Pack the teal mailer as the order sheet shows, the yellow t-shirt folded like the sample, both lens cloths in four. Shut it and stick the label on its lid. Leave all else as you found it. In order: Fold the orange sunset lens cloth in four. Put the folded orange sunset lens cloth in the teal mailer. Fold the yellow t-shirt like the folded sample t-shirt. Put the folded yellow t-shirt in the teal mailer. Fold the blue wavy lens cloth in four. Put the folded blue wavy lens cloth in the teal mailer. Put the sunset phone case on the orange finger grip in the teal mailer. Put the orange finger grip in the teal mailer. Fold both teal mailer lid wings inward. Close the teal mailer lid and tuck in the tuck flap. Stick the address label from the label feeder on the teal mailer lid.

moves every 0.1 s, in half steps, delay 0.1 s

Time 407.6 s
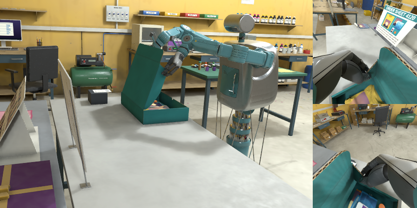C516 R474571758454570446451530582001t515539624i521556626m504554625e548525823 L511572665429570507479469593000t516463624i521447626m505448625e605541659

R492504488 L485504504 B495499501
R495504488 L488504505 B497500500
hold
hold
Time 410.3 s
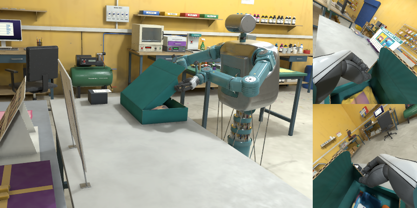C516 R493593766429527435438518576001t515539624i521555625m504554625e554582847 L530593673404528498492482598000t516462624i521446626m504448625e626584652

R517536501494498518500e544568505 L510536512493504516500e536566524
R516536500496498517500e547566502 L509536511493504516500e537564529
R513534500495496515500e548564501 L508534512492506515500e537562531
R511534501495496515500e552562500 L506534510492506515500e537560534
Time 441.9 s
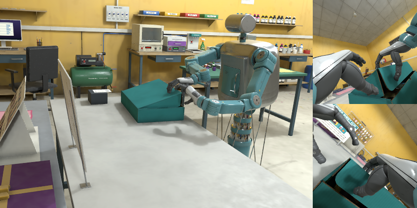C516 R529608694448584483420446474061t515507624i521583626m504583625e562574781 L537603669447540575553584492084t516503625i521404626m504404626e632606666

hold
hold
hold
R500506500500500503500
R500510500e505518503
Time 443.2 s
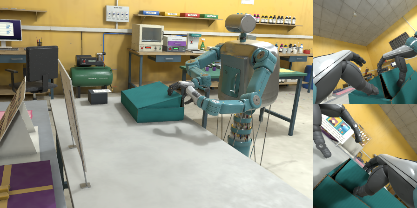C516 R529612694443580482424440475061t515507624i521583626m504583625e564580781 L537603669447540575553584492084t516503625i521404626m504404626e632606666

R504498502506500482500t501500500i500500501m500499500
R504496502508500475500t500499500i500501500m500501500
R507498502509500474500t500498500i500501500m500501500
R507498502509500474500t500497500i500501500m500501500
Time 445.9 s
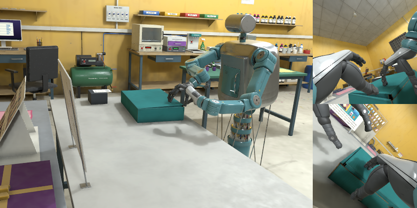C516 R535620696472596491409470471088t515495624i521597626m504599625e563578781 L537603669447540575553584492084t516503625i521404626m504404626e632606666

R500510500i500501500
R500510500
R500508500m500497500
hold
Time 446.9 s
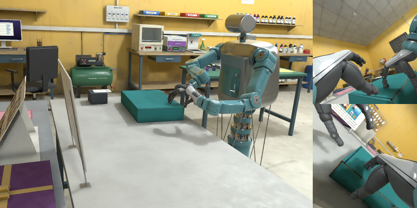C516 R535622696472596491409471471088t515495624i521598626m504597626e564579781 L537603669447540575553584492084t516503625i521404626m504404626e632606666

R501478502t500512500i500489500m500488500 L503498500493500495500t500489500i500511500m500512500
R503464500t500512500i500489500m500488500 L507496502490500495500t500490500i501511500m500512500
R503458500t500512500i500489500m500488500 L508494504488500495500t500490500i501511500m500512500
R501460502t500511500i500489500m500488500e492476499 L510494502485500492500t500491500i500511500m500512500e516500491
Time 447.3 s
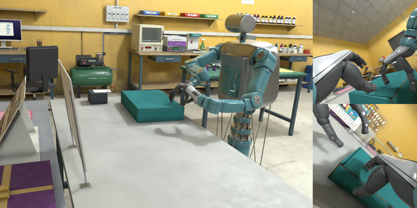C516 R535618696473596491409471471065t515506624i521587626m504586626e563578781 L538603669448544573555583489063t515493625i521415626m504415626e634606665

R500466503t500511500i500489500m500489500e490476501 L510494502484500490500t500491500i500512500m500513500
R496474508498498501500t500509500i500495500m500494500e487480506 L513492502484500490500t500491500i500513500m500513500
R492480515497498503500t500502500i500495500m500497500e483484517 L513492502481500490500t500490500i500513500m500513500
R485484526494496505500t500503500e474492535 L512492505480500488500t500489500i500513500m500513500
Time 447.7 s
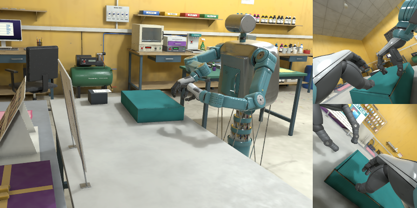C516 R535611697472596490409471471039t515519624i521575626m504573626e561573782 L540602669451556567560577480037t515482625i521429626m504430626e637605662

R477484538491496508500i500497499m500498499 L512492505478500487500t500488499i500507499m500506499
R469486553489494509500t500508499i500494499m500497499 L512492505478500487500t500488499i500506499m500505499
R464488562486492512500t500501500i500499500m500500499 L514490504477500488500t500498499
R459490572483492511500m500501500e461506599 L515490505477500488500t500497499i500506499m500504499
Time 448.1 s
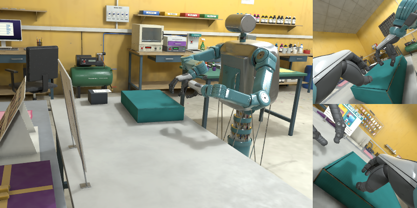C516 R531607704468593484412464470033t515523624i521570625m504571625e554573792 L543601669457570557567568468012t515469624i521441625m504442625e641602658

R455490577482492513500e466504608 L514492507477500488500t500498500i500501500m500501500
R452490583480490514500i500501500e476506617 L512492505478500487500
R450492587480490517500i500501500e487508624 L512492505478500487500t500497501
R447492589480490517500e497506623 L512492505480500488500t500499500
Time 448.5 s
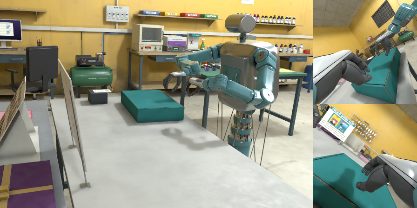C516 R522605720460587470418452469033t515523624i521571625m504571625e548574815 L546599670463582544572555458007t515466624i521444625m504444625e644598653

R449494588479490515500e507506623 L512494505480500488500t500495498i500504499m500502499
R448494587479490515500e518506616 L512492505480500488500t500498499i499500500m501500500
R451496584482490516500e525506607 L512494505481500490500t500495499i500502500m500501500
R454494579482490516500e529504593 L510494505482500491500t501492498i500503498m500502499
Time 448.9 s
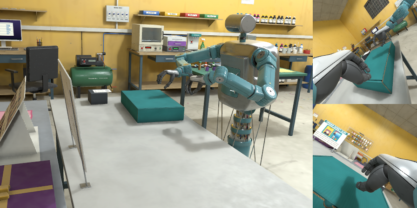C516 R511603738453576454427438472034t515522624i521571625m504571625e550575840 L549598671470590531576542450002t515462623i521446624m504445624e645593649

R456496572482492513500 L508494504485500492500t501491497i500505498m500503499
R462498564485492510500 L508496504488500492500t499504502i500497501m500498501
R467500554488494510500 L507496502489500493500
R474498543491496508500 L506498500490500495500i500498501
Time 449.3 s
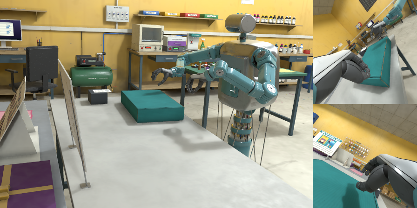C516 R502601753450565443435428475034t515522624i521571625m504571625e556576857 L551597671476595520578531446000t516458622i521446624m504446624e644589647

R479500531492496506500 L504498502492500496500
R490500516
hold
hold
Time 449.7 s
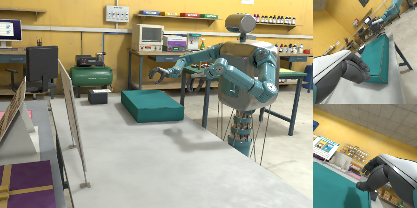C516 R498601760449559438440424477034t515522624i521571625m504571625e560578863 L552597671478597515579526445004t515463625i521444625m504443625e644588646

hold
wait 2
R500498500 L500498500
hold
hold
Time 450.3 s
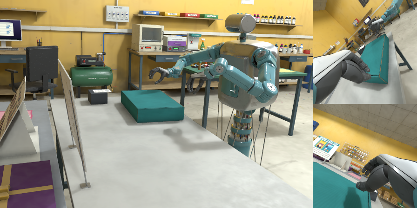C516 R498601760448559438440424478034t515522624i521571625m504571625e560578863 L552597671478596515579526445004t515463625i521444625m504443625e644588646

hold
B503498500
B510493500
B521485501
B531477501
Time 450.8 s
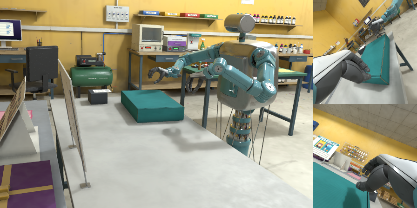C516 R495600760448559438440423478034t515522624i521571625m504571625e558578863 L550596672478596515579527445004t515463625i521444625m504443625e642588647

B540471501
B546467501
R497500500 B549465501
B550465501
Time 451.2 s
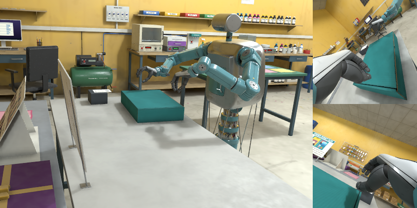C516 R473601766449559438440424477034t515522624i521571625m504571625e539578868 L528597678478596515579526445004t515463625i521444625m504443625e623588652

B548466501
B544469501
B537474501
L503500500 B528480501
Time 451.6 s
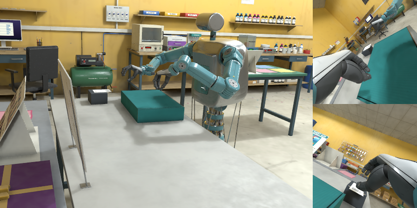C516 R449601772449559438440424477034t515522624i521571625m504571625e513578875 L504597684478597515579526445004t515463625i521444625m504443625e598588659

B517487500
hold
L504498499500500500500
hold
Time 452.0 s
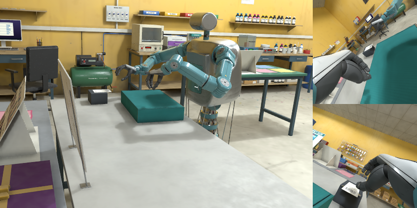C516 R441601774449559437440424477034t515522624i521571625m504571625e503578878 L496597686479597515579526445004t515463625i521444625m504443625e588588662

hold
hold
hold
hold
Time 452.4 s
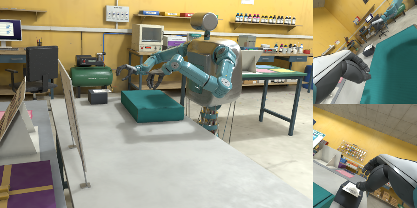C516 R442601774449559438440424477034t515522624i521571625m504571625e504578877 L497597686479597515580526445004t515463625i521444625m504443625e589588661

hold
hold
R496508498
R492516494498500501500
R487526490
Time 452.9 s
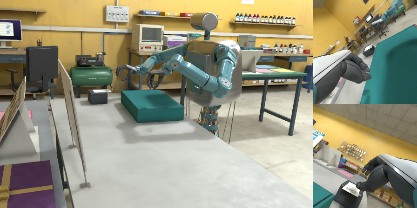C516 R441601774449559438440423477034t515522624i521571625m504571625e503578877 L497597686479597515579526445004t515463625i521444625m504443625e589588661

R484532490500500503500
R482536489498500504500
R481538487498500504500
R478538487498500504500
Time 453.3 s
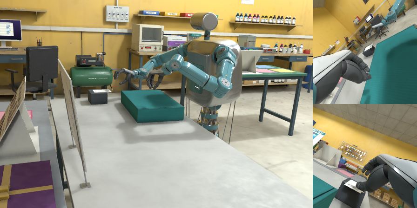C516 R438608771447557437442422478034t515522624i521571625m504571625e503583873 L497597686479597515579526445004t515463625i521444625m504443625e589588661

R478538487498500504500e498524470
R478536487
R478532487500500503500
R478526487498502504500
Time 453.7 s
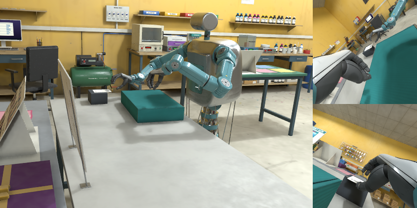C516 R433616769446555436444420479034t515522624i521571625m504571625e503589867 L497597686479597515579526445004t515463625i521444625m504443625e588588661

R480520488
R481516487
R481510487
R481506487500500503500
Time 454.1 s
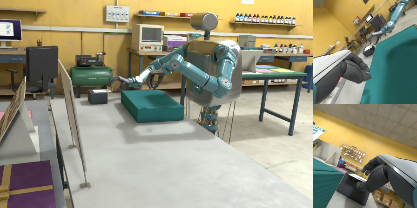C516 R429620766445554436445419480034t515522624i521571625m504571625e503593861 L497597686479597515579526445004t515463625i521444625m504443625e588588661

R480506488
R481504490
R482504491
R487504490
